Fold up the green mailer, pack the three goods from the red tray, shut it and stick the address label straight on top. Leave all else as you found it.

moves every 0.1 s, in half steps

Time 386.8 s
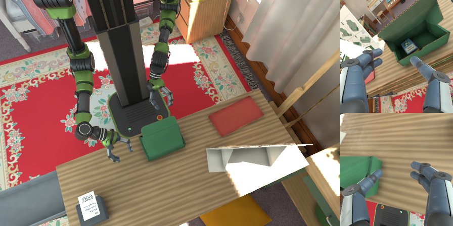C564 R444805333549575456419520444059t500461645i512538647m488538646e394752432 L492787397535547419418557498060t500539645i512463647m488462647e500744527

R595526414523478499500 L497448468517520471500
R611534438523480499500 L496428456522528458500
R616538454521484497500 L497422452525530455500
R613534474517486498500 L497422452528530453500
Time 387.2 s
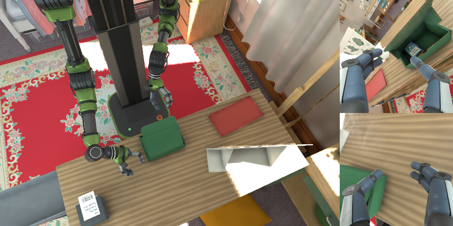C564 R461810321554580473427528438059t500461645i512538647m488538646e401742404 L491778390533549419431571515060t500539645i512463647m488462647e499748518

R608532495515490499500 L496424450527530455500
R603530518508494500500 L495432445529530457500
R600526536 L492446438530532462500
R596526547502498499500 L493464433528532470500
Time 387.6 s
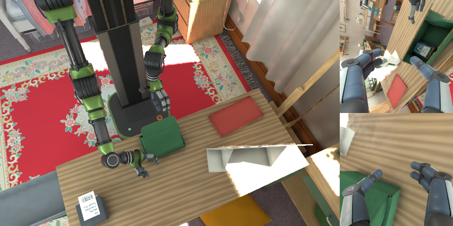C564 R479815322555581480430532436059t500461645i512538647m488538646e411734392 L491766381531554422456581538060t500539645i512463647m488462647e496752498

R592524553 L496482431526528477500
R583522551 L502500439522520487500
R569520545 L506514448515510495500
R550518539 L510522457512504501500
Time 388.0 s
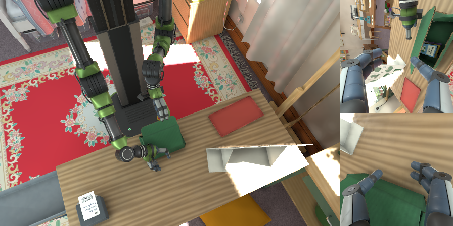C564 R493818330556581481431533436059t500461645i512538647m488538646e418733395 L491764370527561426470579554060t500539645i512463647m488462647e493752481

R533514533 L511526462510502502500
R518512527 L512528466510502502500
R509512523 L512528468507500504500
L508520477505500503500
